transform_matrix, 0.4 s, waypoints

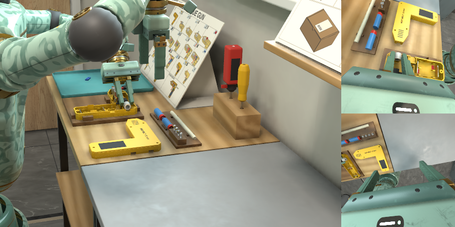R 441 -262 261, 0 1 -100, 0 -100 -1, 110. L 470 90 52, 0 -72 -69, -100 0 0, 19. Base. Camera 95 -1418 616, 30 88 -36, 95 -32 2
right matrix: 1.000 0.001 0.001 0.441 0.001 -1.000 0.007 -0.262 0.001 -0.007 -1.000 0.261; gripper: 0.110
left matrix: -0.001 -1.000 -0.004 0.470 -0.691 0.003 -0.723 0.090 0.723 0.002 -0.691 0.052; gripper: 0.019
base: 0.000 0.000 0.000

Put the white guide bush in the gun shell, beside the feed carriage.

right matrix: 1.000 0.001 -0.001 0.441 0.001 -1.000 0.000 -0.262 -0.001 0.000 -1.000 0.261
left matrix: -0.001 -1.000 -0.003 0.470 -0.690 0.003 -0.724 0.089 0.724 0.001 -0.690 0.048; gripper: 0.016
